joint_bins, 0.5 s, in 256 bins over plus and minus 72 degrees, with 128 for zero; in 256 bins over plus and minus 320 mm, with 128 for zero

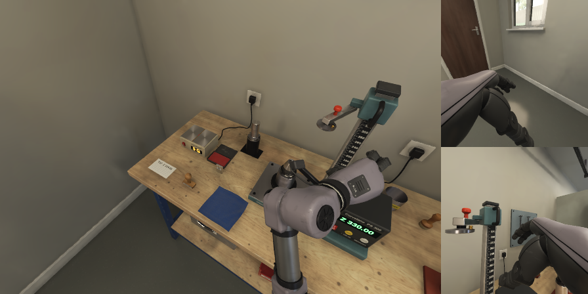R joints 22 -5 119 -77 -81 71, 465 -417 1332, 56 -60 -57, -24 -77 59, 76, tips 15 1 124, 25 92 125, 5 92 126, -11 40 66, -27 38 59. L joints -40 -3 121 124 70 -48, 217 321 865, 52 24 -82, 32 -95 -7, 96, tips 15 12 123, 26 -105 124, 5 -106 125, -16 -106 122, -40 -102 103. Torso joints 598. Base. Head -16 45. Camera 239 -22 1714, 69 -19 -70, -27 -96 0

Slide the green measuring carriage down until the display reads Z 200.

141 134 139 137 108 142 201 128 128 128 128 128 128 128 128 128 128 128 128 128 128 128 128 128 128 128 128 128 255 128 128 128 128 128 128 128 128 128 128 128 128 128 128 128 128 128 128 128 128 128
